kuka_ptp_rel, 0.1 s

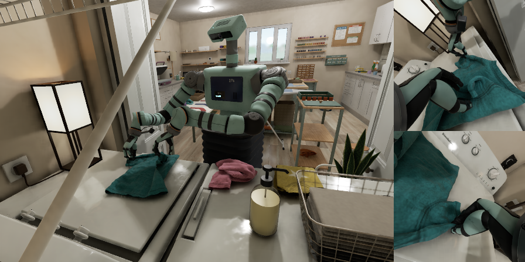R joints 23 37 -12 99 56 -89 46, 519 -297 25, -1 0 -100, 100 4 -1, 0, tips 10 30 105, 18 38 104, 5 42 105. L joints 64 14 -59 84 67 -76 46, 465 -121 74, 0 0 -100, -62 79 0, 36, tips 13 -16 104, 18 -64 105, 3 -64 105. Torso joints 343. Base. Camera 1013 470 470, -76 -55 -35, -57 82 -6

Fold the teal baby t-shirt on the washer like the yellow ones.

L: PTP_REL {A1 -0.22, A2 -0.17, A3 -0.15, A4 -1.10, A5 0.79, A6 1.49, A7 -3.30}
L: GRIP(30.4)
L: SET_index({index_x 0.4, index_y 1.6, index_z -0.5})
L: SET_middle({middle_x 0.0, middle_y 1.1, middle_z -0.5})
